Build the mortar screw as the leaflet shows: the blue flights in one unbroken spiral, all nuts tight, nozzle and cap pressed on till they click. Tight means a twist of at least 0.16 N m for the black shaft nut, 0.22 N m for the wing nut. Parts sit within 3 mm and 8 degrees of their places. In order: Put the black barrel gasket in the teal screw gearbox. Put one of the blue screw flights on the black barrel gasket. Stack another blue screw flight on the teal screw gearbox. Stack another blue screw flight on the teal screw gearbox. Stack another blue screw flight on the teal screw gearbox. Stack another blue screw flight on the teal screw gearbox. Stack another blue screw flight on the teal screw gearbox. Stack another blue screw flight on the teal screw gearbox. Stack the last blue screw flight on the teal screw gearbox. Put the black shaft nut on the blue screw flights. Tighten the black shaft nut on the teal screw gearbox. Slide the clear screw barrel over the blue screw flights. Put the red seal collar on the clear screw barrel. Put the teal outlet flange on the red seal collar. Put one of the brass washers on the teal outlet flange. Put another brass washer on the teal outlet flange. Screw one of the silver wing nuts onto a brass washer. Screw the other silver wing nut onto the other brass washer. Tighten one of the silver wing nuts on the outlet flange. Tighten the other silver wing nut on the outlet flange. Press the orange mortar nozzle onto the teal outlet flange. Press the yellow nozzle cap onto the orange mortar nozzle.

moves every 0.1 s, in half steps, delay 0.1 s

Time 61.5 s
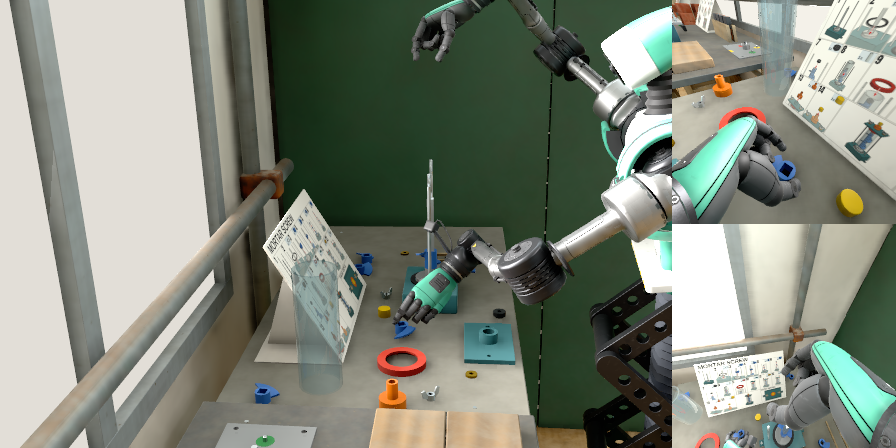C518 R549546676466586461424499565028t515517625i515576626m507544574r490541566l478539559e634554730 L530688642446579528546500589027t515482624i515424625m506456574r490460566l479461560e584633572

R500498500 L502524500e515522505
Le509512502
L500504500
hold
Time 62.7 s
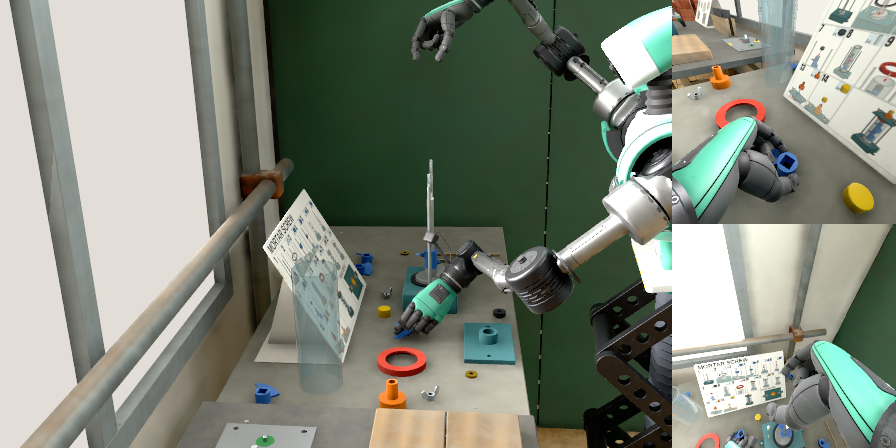C518 R549545676466586461424499565028t515517625i515576626m507544574r490541566l478539559e634554730 L530693642446579528546500589017t515475625i515429625m506456574r490460566l479461560e588637572

Lt500495500i500504500
Lt500499500i500501500
Lt500495499i500505499m500500499r500500499l500500498
Lt500493498i500507498m500500497r500500497
Lt501491498i501509498l501500497
Lt500492498m500500497r500500497
Lm500500497r500500497l501499497
Lm500500497
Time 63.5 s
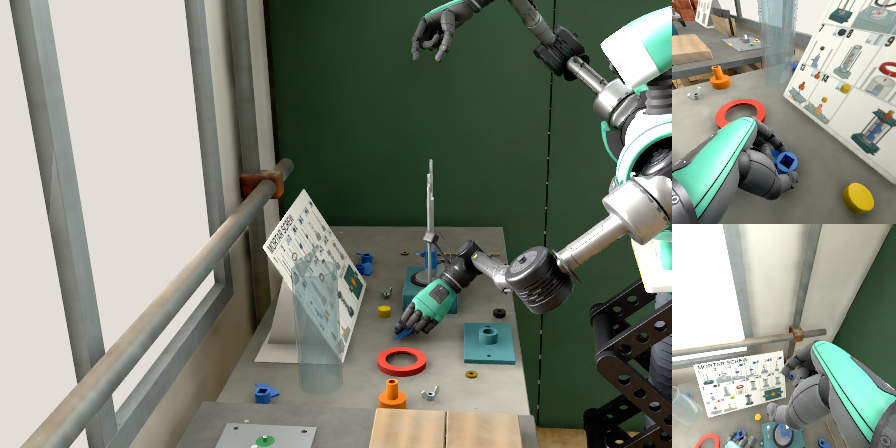C518 R549545676466586461424499565028t515517625i515576626m507544574r490541566l478539559e634554730 L530693642446579528546500589013t515472625i515432625m506456570r491460562l479461557e588637572

Lm500500497r500500497l500500498
L502496500m500500497l500500498
L502480500
L502458501t501492498m500499498r499499498
L510430506500502500500l500499499
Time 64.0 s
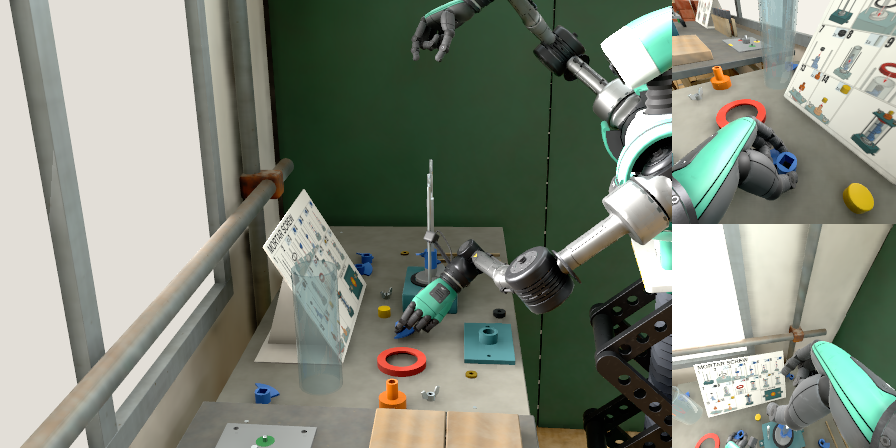C518 R549545676466586461424500565028t515517625i515576626m507544574r490541566l478539559e634554730 L530692642446579528546500589013t515472625i515432625m506456566r491460559l479461554e588637572

L519410510498506500500e481474488
L530394514498508500500e477468489
L537386520500510500500r500498499l500499499e478466495
L545384525500512500500e480468503
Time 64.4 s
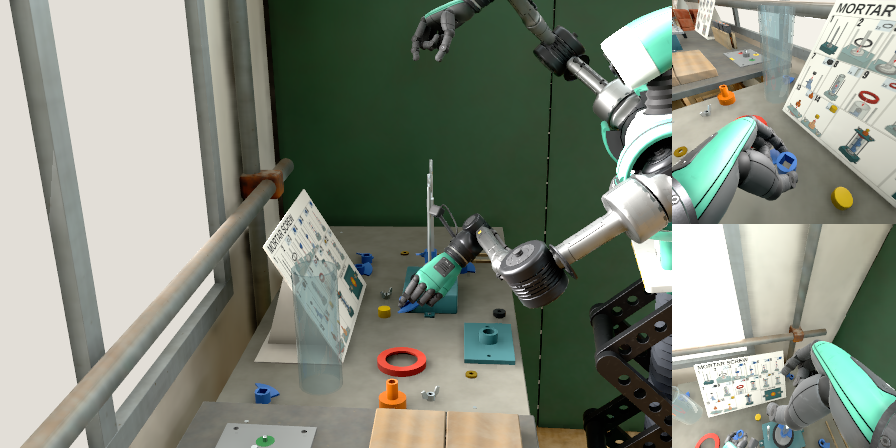C518 R549545676466586461424500565028t515517625i515576626m507544574r490541566l478539559e633554730 L534675644447579529549501587013t515472624i515432625m506455565r490459558l479460553e584632570

L545386527500512500500e482468510
L541400527500510500500e469442515
L534414525500508500500e455398517
L530422524500506500500e455374519
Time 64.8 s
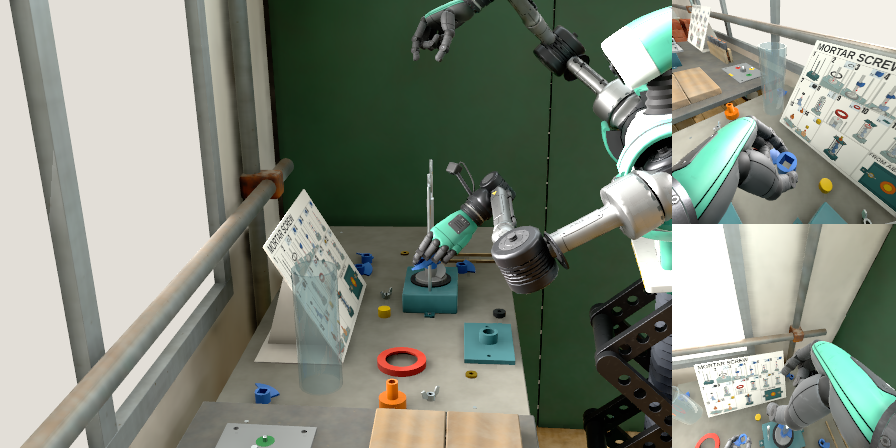C518 R549545676466586461424499565028t515517625i515576626m507544574r490541566l478539559e633554730 L544651650450579534556500583013t515472624i515432625m506455565r490457557l478459552e577618572

L535410527500506500500e467360528
L541396536500506498500e480356539
L545388543e495360550
L542390550498500499500e512368559
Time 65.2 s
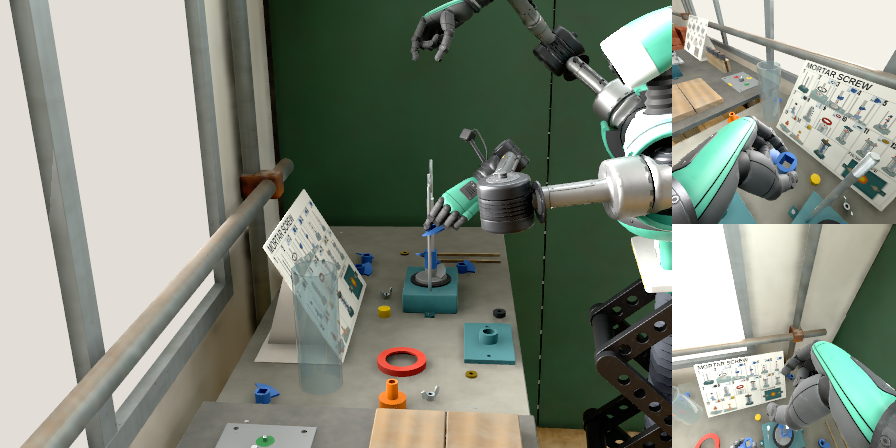C518 R549545676466586461424499565028t515517625i515576626m507544574r490541566l478539559e634554730 L550634655450579536559500581013t515472624i515432625m506455565r490457557l478459552e573597577

L538390559498496499500e526378568
Re500500500 L534394566500494500500e538390573
L523410581e549406579
L507430593500502500500e549436579
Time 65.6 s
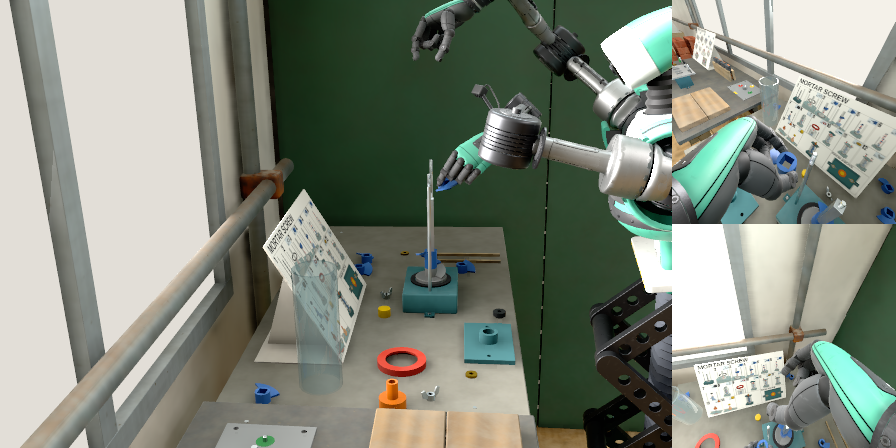C518 R549546676466586461424500565028t515517625i515576626m507544574r490541566l478539559e633554730 L558610668449579535557501582013t515472624i515432625m506455565r490457557l478459552e580568594

L483484586500516498500e527484555
L461540571500530500500
L453572546502532500500e479552499
L461572526502526500500e473568490
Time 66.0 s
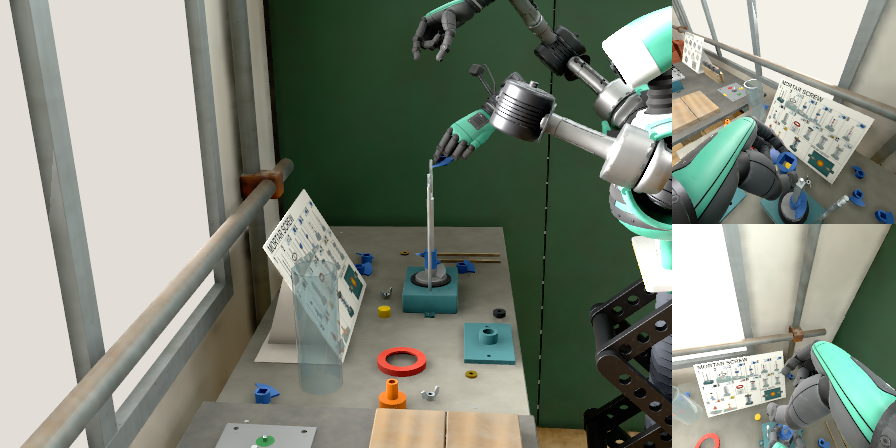C518 R549546677466586461424499565028t515517625i515576626m507544574r490541566l478539559e633554730 L556608684454580539565501576013t515472624i515432625m506455565r490457557l478459552e584567602

L478560509502516501500e475570487
L491544504500508502500e484556491
R504500501 L498526500e491536496
Le497512497
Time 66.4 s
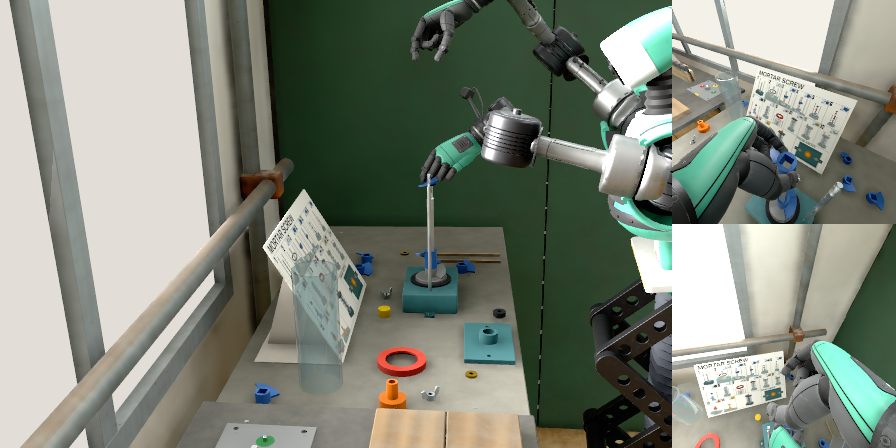C518 R549545676466586461424499565028t515517625i515576626m507544574r490541566l478539559e633554730 L550621688459580545574500567013t515472624i515432625m506455565r490457557l478459552e579581600

hold
hold
hold
hold
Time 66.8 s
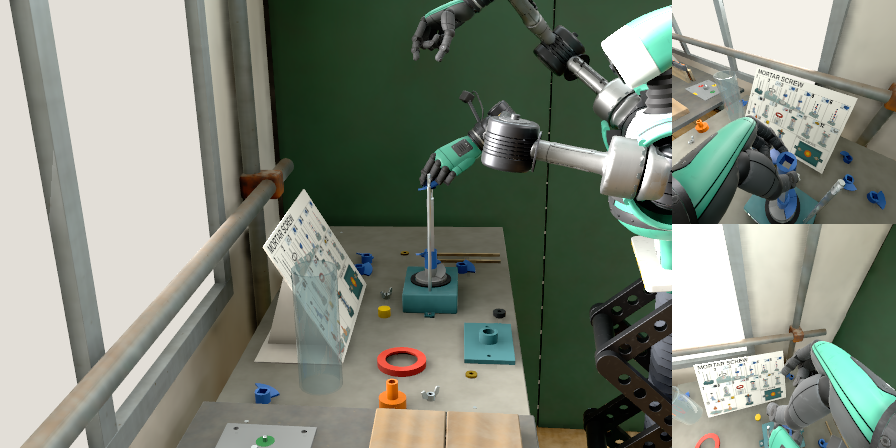C518 R549545676466586461424499565028t515517625i515576626m507544574r490541566l478539559e634554730 L550621688459580545574500567013t515472624i515432625m506455565r490457557l478459552e579581600

L500502500
L500504500500498500500
L502506501
L502506501502496500500
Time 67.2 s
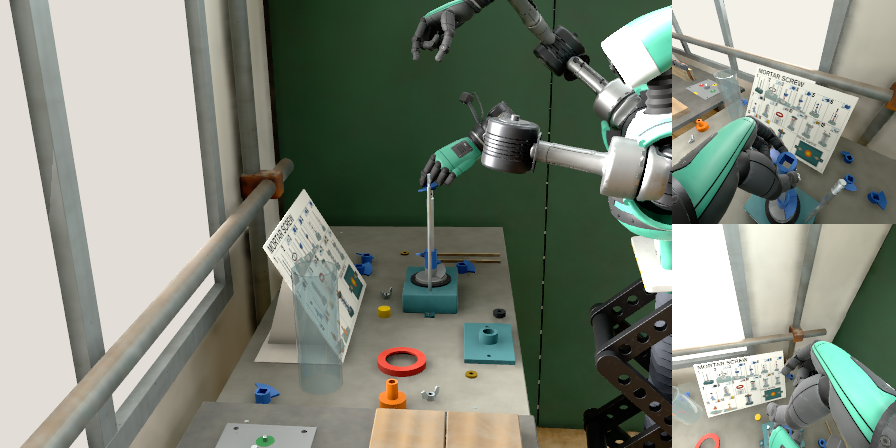C518 R549545676466586461424499565028t515517625i515576626m507544574r490541566l478539559e634554730 L550622688459580544573500568013t515472624i515432625m506455565r490457557l478459552e579581601

L500506502
L500506500500496500500
L500508500
L502510500e499514502
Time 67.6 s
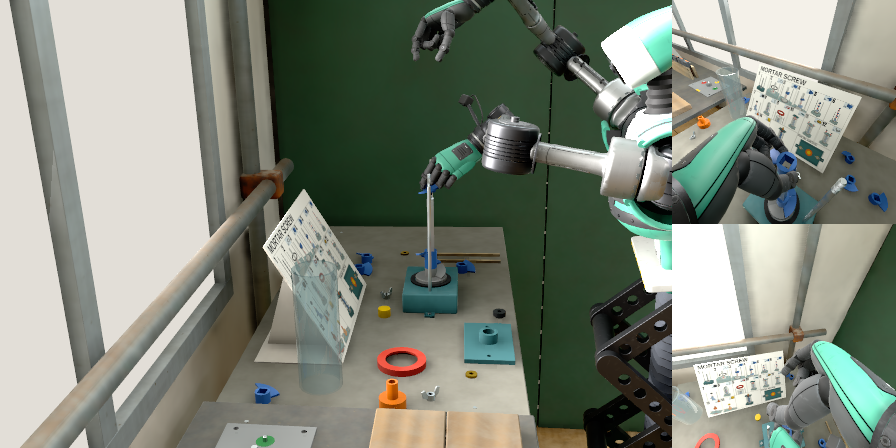C518 R549545676466586461424499565028t515517625i515576626m507544574r490541566l478539559e634554730 L550624688458579544572500570013t515472624i515432625m506455565r490457557l478459552e579582601

L502510500e498518500
L500510500e498522500
L500508500e498518500
L502512500
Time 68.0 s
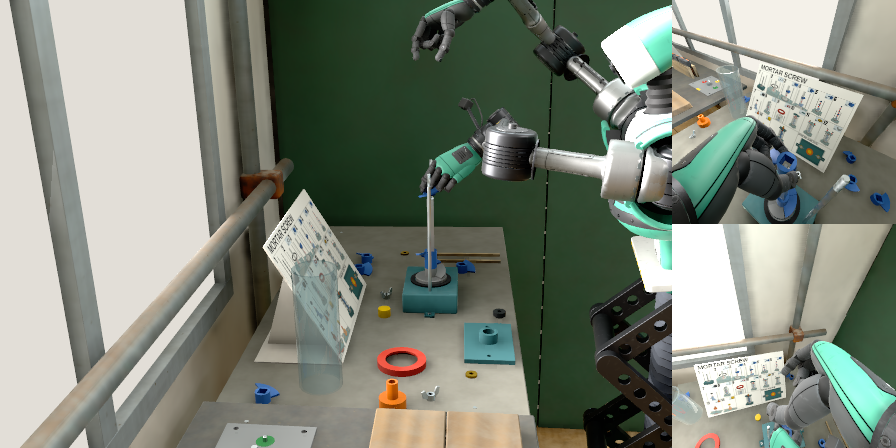C518 R549545676466586461424499565028t515517625i515576626m507544574r490541566l478539559e634554730 L550626688458579544572500570013t515472624i515432625m506455565r490457557l478459552e579585602

L500512500
L500510500
L502512500
L502510500
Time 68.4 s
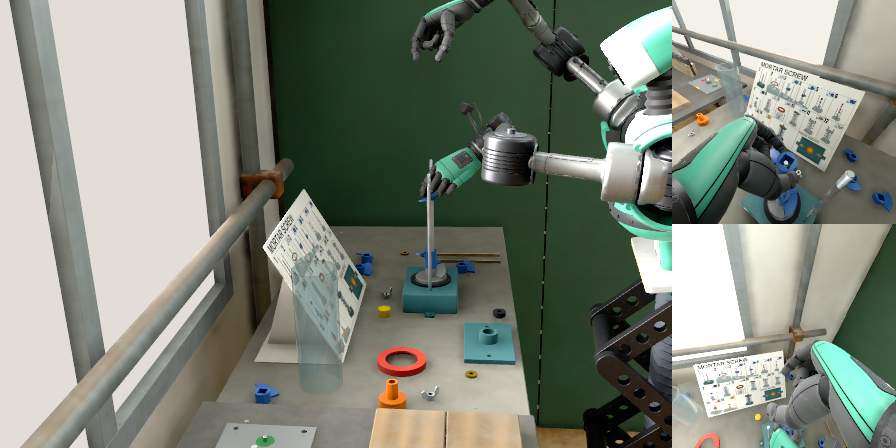C518 R549545676466586461424499565028t515517625i515576626m507544574r490541566l478539559e633554730 L550629688458579544572500570013t515472624i515432625m506455565r490457557l478459552e579588602

L500508500
L500504500
hold
hold
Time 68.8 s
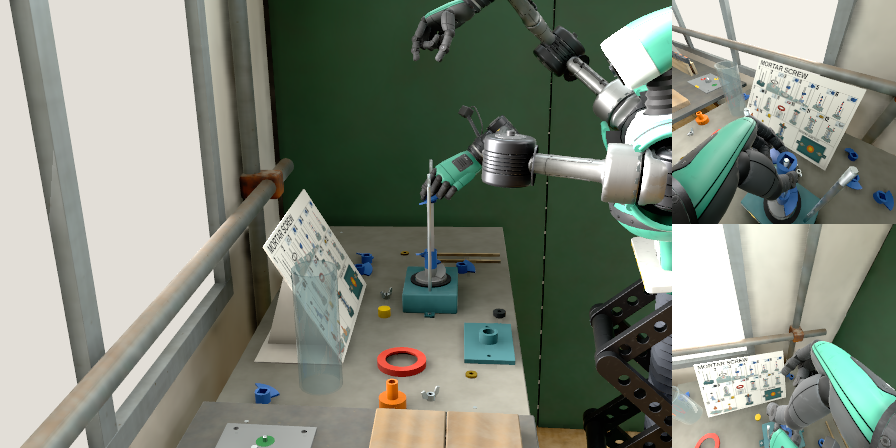C518 R549546676466586461424499565028t515517625i515576626m507544574r490541566l478539559e633554730 L550630688458579544572500570013t515472624i515432625m506455565r490457557l478459552e579589602

L500510500
L500524500e500526500
L500548500e500552498
L500568500e503576497
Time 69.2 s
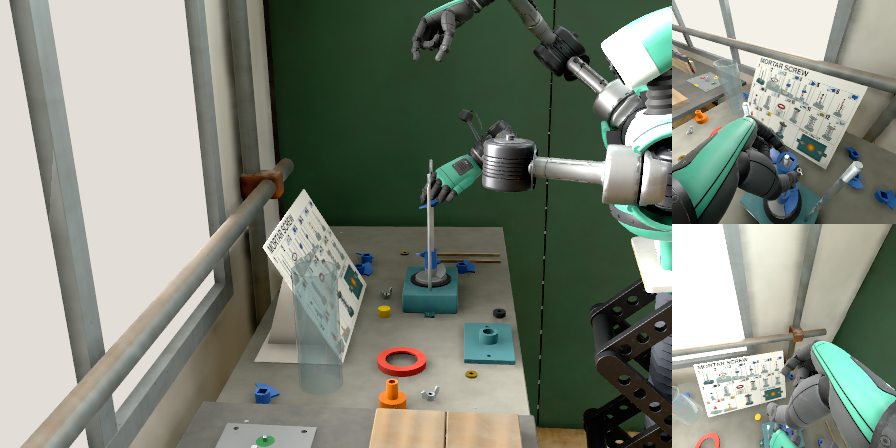C518 R549545676466586461424499565028t515517625i515576626m507544574r490541566l478539559e634554730 L550634688458579544572500570013t515472624i515432625m506455565r490457557l478459552e579591602

L500580500e508584498
L500580500502500501500e512582497
L500580498e514574497
L500576498e516564498
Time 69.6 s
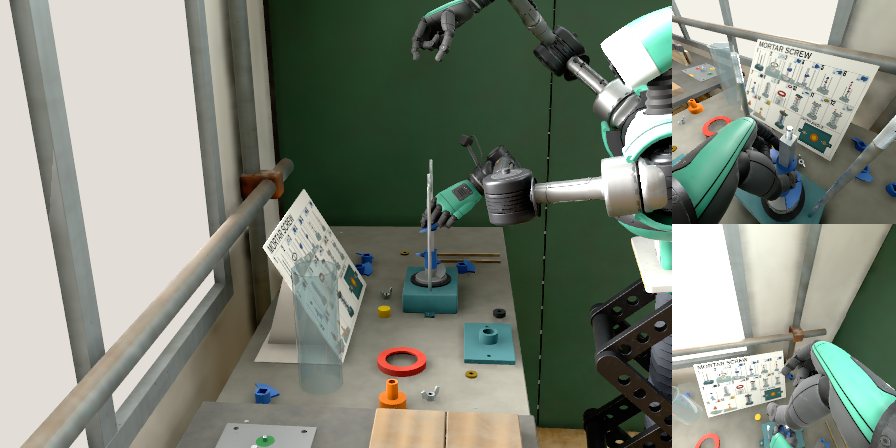C518 R549546676466586461424499565028t515517625i515576626m507544574r490541566l478539559e634554730 L551650688458579544572500570013t515472624i515432625m506455565r490457557l478459552e580606602

L500556500e516546500
L500534500e513532501
L500514500t503492498
L500508500
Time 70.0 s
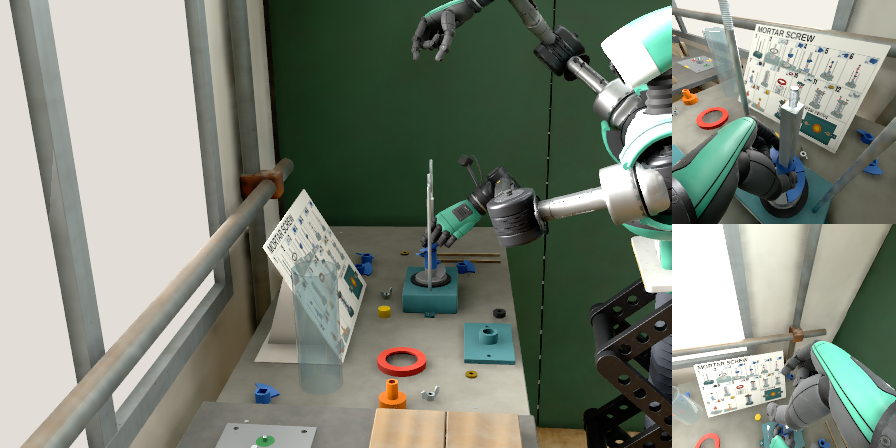C518 R549545676466586461424499565028t515517625i515576626m507544574r490541566l478539559e634554730 L551660688458579544572500570013t515472624i515432625m506455565r490457557l478459552e583617601

L500502500
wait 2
L500500500t501496499i500504499
Lt499500500i500500501
Lt500501500i500499500
